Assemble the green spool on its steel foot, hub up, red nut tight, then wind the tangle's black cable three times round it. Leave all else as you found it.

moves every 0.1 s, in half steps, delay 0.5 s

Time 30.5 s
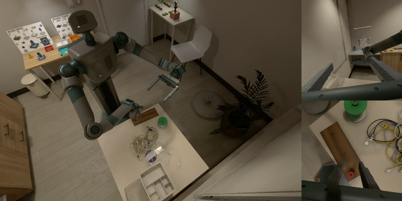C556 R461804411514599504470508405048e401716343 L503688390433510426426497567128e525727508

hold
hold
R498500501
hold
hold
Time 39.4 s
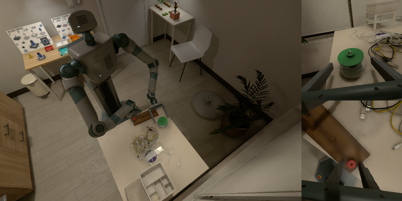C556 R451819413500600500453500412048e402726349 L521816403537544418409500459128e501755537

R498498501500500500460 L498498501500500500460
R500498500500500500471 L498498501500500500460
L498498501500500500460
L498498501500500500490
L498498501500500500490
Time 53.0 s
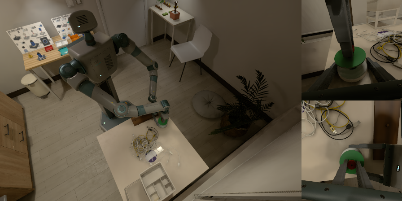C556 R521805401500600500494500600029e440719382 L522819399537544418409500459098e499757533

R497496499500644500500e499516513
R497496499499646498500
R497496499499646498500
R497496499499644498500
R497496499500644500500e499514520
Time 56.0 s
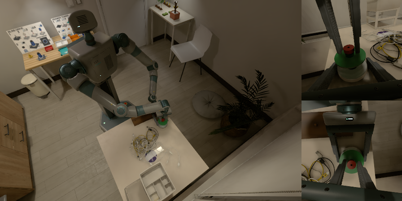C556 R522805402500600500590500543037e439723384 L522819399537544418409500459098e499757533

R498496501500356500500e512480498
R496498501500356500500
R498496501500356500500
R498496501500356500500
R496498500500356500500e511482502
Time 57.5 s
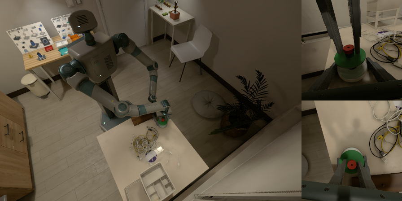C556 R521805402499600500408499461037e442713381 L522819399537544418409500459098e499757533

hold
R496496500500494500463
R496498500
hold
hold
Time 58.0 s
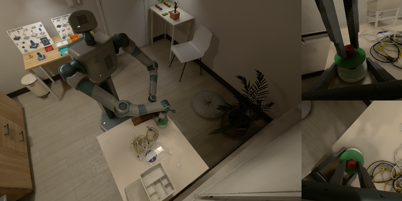C556 R522805401500600500467500406037e443712380 L522819399537544418409500459098e499757533

R496498501500508500500
R496498501500546500500e501496504
R496498501500590500500
R496498501500624500500
R496498501500638500500
R496498501500642500500
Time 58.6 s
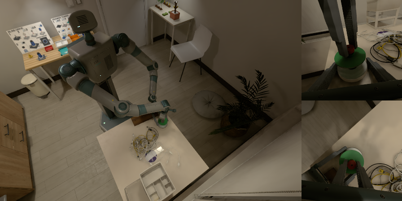C556 R522805401500600500469500405029e443712380 L522819399537544418409500459098e499757533

R496498501500644500500e498510507
R496498501500644500500
R498498501500644500500
R498498501500644500500
R498498501500644500500
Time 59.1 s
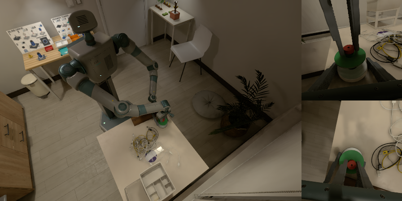C556 R522805401500600500410500456029e442713380 L522819399537544418409500459098e499757533

R498498501500646500500e500512511
R498496501500646500500
R498496501500644500500
R498496501500644500500
R498496501500644500500
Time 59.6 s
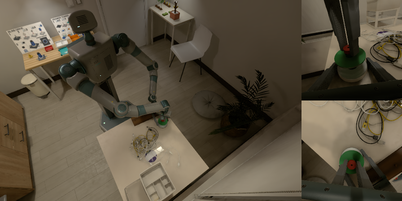C556 R521805401500600500416500555029e441716381 L522819399537544418409500459098e499757533

R498496501500644500500e501512513
R498496501500644500500
R498496501500644500500
R498496501500646500500
R497496499500646500500e499516515
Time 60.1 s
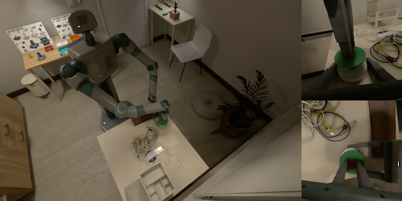C556 R521805401500600500504500600029e440719382 L522819399537544418409500459098e499757533

R497496499500644500500
R497496499500644500500
R497496499500644500500
R497496499500644500500e500516517
R497496499500644500500
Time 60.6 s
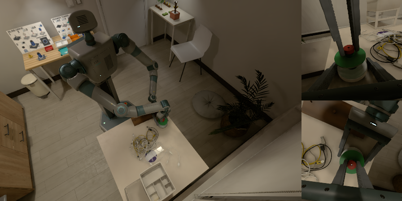C556 R522805402500600500588500547029e439723384 L522819399537544418409500459098e499757533

R497496499500638500500
R497496499500600500500
hold
hold
R496496500500506500500
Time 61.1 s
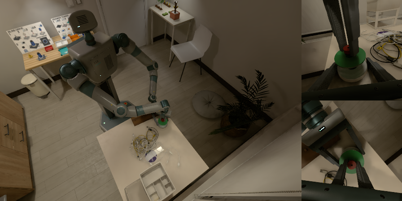C556 R522805402500600500586500449029e438727387 L522819399537544418409500459098e499757533

hold
hold
hold
R496496500500500500510
R496496500500500500508
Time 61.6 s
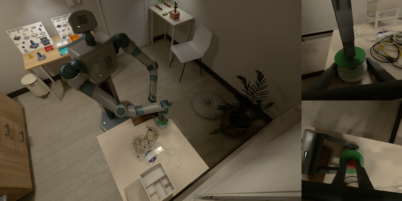C556 R522805401500600500556500417029e437729389 L522819399537544418409500459098e499757533

hold
hold
R498498501500476500500
R498498501500432500500e508482493
R498498501500390500500
R497498499500368500500
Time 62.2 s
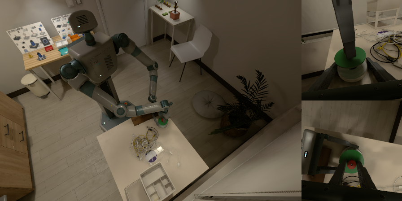C556 R522804401500600500556500417037e437729388 L522819399537544418409500459098e499757533

R497496499500358500500
R496498500500356500500e510474488
R496498501500356500500
R497496499500356500500
R496498500501356502500
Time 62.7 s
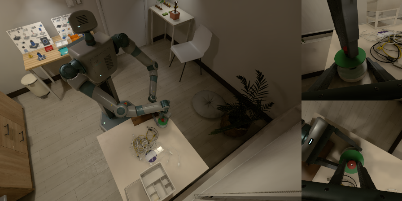C556 R522805401500600500589500454037e438727387 L522819399537544418409500459098e499757533

R497496499500356500500
R498496501500356500500e510478494
R496498501500356500500
R496498500500356500500
R497498499501356502500
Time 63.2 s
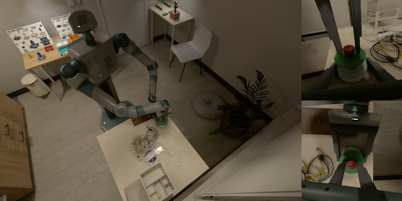C556 R522805401500600500585500552037e439722384 L522819399537544418409500459098e499757533

R496498500501356502500
R498496501500356500500e511480500
R498496501500356500500
R497496499500356500500
R496498500500356500500
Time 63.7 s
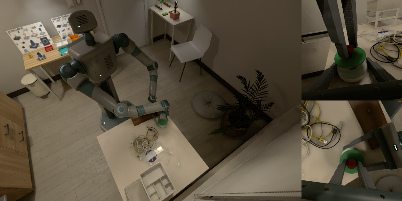C556 R522805401500600500499500600037e440719382 L522819399537544418409500459098e499757533

R498496501500356500500e509482501
R498496501500356500500
R498498501500356500500
R496498500500356500500
R497498499502354499500
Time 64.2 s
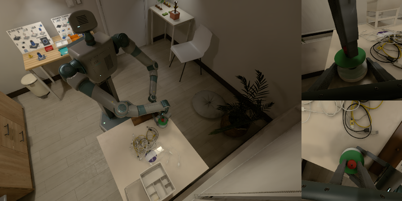C556 R522805401500600500414500550037e441715381 L522819399537544418409500459098e499757533

R497496499500354500500e507488502
R497498499500356500500
R496496501500380500500
R496498501500424500500
hold
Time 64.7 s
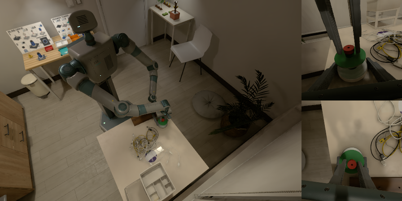C556 R522805401500600500413500451037e442713380 L522819399537544418409500459098e499757533

hold
R497498499502498499463
hold
hold
hold
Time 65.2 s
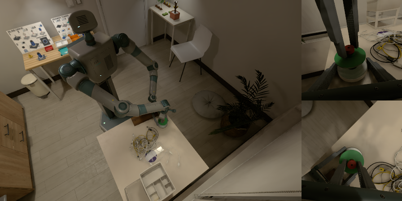C556 R522805401500600500468500405037e443711380 L522819399537544418409500459098e499757533

R496498501500526500500
R496498501500568500500e503502507
R496498501500608500500
R496498501500632500500
R496498501500642500500
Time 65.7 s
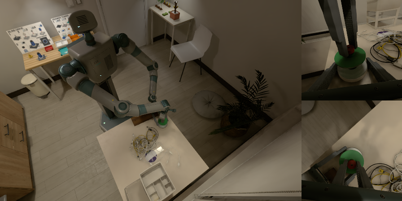C556 R522805401500600500469500405028e443711380 L522819399537544418409500459098e499757533

R496498501500644500500e498510507
R498498501500644500500
R498498501500644500500
R498498501500644500500
R498498501499644498500
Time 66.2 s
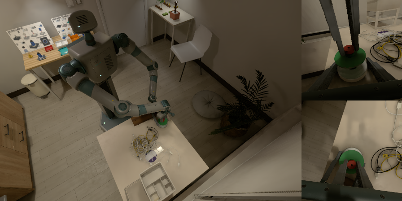C556 R522805401500600500415500447028e442713380 L522819399537544418409500459098e499757533

R498498501499644498500e498512507
R498498501499644498500
R498498501499644498500
R498498501500644500500
R498498501500646500500e498514511
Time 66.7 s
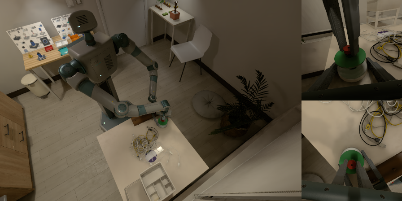C556 R521805401500600500411500546028e441715381 L522819399537544418409500459098e499757533

R498498501500646500500
R498498501499644498500
R498498501499644498500
R498498501500644500500e499514513
R497498499500644500500
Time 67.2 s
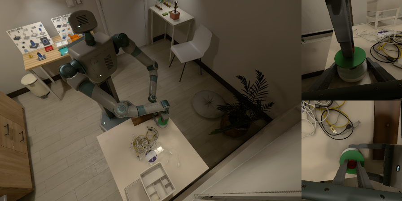C556 R521805401500600500483500599028e441718382 L522819399537544418409500459098e499757533

R497498499500644500500
R497498499500644500500
R497496499500646500500
R497496499500646500500e498516518
R497496499500644500500
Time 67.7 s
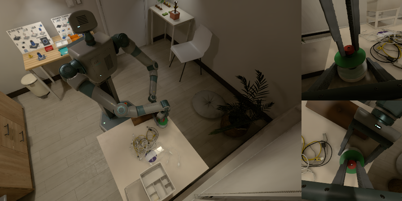C556 R522805401500600500583500556028e439722383 L522819399537544418409500459098e499757533

R497496499500644500500
R497496499500620500500
R496496500500576500500
hold
hold
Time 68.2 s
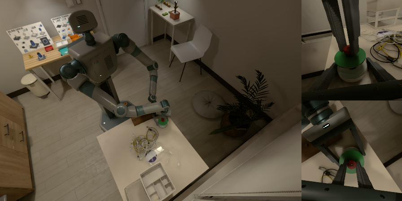C556 R522805401500600500591500458028e438726386 L522819399537544418409500459098e499757533

hold
hold
R496496500500500500510
R496496500500500500508
hold
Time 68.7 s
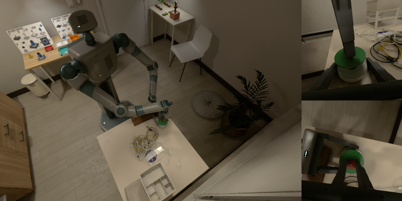C556 R522805401500600500557500418028e437729388 L522819399537544418409500459098e499757533

hold
R498498501500492500500e506490500
R498498501500454500500e509484495
R498498501500410500500
R497498499500378500500
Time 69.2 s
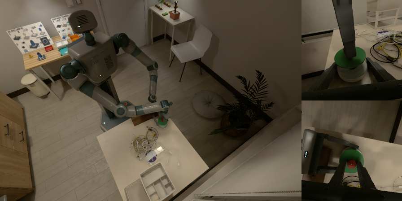C556 R521804401500600500556500417036e437729388 L522819399537544418409500459098e499757533

R497498499500362500500
R496498500500358500500e508476488
R496498501500356500500
R497496499500356500500
R497496499502356499500
R497496499501356502500e508476493
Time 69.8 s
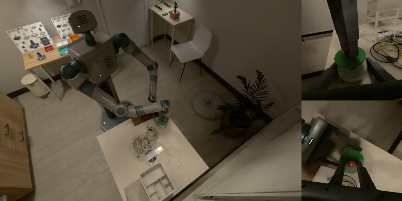C556 R522805401500600500589500454036e438726386 L522819399537544418409500459098e499757533

R497496499501356502500
R498498501500356500500
R496498501500356500500
R496498501500356500500e509480496
R496498500500356500500
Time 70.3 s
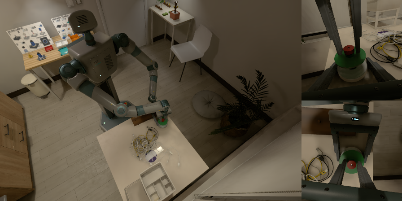C556 R522805401500600500585500552036e439722383 L522819399537544418409500459098e499757533

R497496499500356500500
R497496499500356500500
R498498501500356500500
R496498501500356500500e509482501
R498498501500356500500
